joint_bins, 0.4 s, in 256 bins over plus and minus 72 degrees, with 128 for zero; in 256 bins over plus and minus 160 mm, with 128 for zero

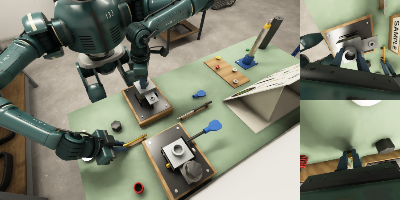R joints 96 37 -115 81 -47 50 113, 533 -112 25, 0 58 -82, -100 0 0, 15. L joints 112 30 -100 115 108 -83 141, 372 76 144, 0 0 -100, 86 -51 0, 39. Torso joints 243. Base. Camera 782 -88 606, -55 25 -80, 47 88 -5

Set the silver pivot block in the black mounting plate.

128 128 128 128 128 128 128 18 128 128 128 128 127 128 128 67 128 128 128 128
